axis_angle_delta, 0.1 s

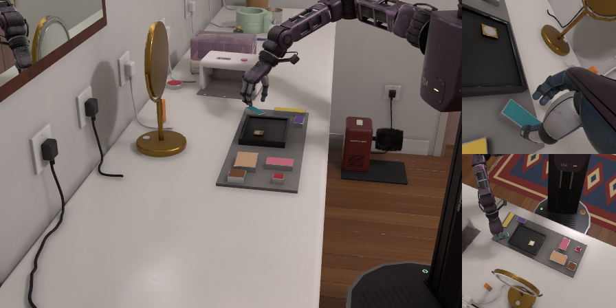R 505 -328 58, 0 0 -100, 90 43 0, 38, tips 13 14 105, 20 65 105, 5 65 105, -8 33 56, -18 33 50. Base. Camera 882 1332 735, -16 -88 -45, -98 17 1

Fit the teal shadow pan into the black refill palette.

position: 0.0 0.0 -0.4; thumb: 0.0 0.0 0.0; index: 0.0 0.0 0.0; middle: 0.0 0.0 0.0; ring: 0.0 0.0 0.0; little: 0.0 0.0 0.0
base: 0.0 0.0 0.0
